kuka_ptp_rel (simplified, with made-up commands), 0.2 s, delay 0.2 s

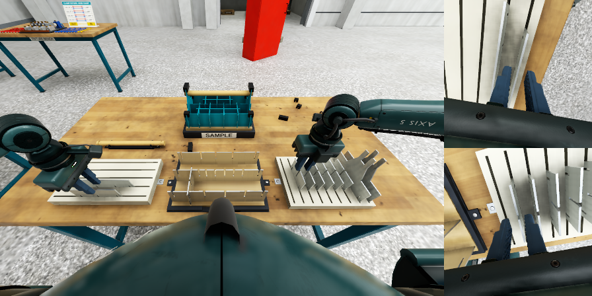R joints 106 60 -119 118 -90 73 -124, 395 -262 100, 0 0 -100, 0 -100 0, 20. L joints 74 89 -84 124 84 -82 -54, 327 380 98, 0 0 -100, -100 0 0, 20. Torso joints 440. Base. Head 0 48. Camera 108 0 506, 67 0 -74, 0 -100 0

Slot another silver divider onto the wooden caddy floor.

R: PTP_REL {A1 -1.25, A2 -0.24, A3 -0.37, A4 -0.36, A5 -1.09, A6 -1.08, A7 0.16}
